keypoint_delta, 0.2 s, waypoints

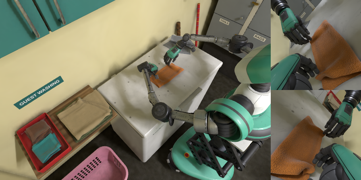R 239 1011 943, -7 99 9, -81 0 -59, 36, tips 15 21 125, 21 72 125, 4 72 126, -13 73 122, -28 75 109. L 81 1014 821, -11 99 11, -69 1 -72, 36, tips 15 -21 125, 21 -72 126, 4 -72 125, -13 -73 122, -27 -75 110. Base. Camera 1906, -3 83 56, 100 4 0

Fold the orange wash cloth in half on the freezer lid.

R505485503503500503496500498t500498500i500502500m500503500r500503500l500502500 L491481492497500495504500502t500502500i500497500m500497500r500497500l500497500 B500500500
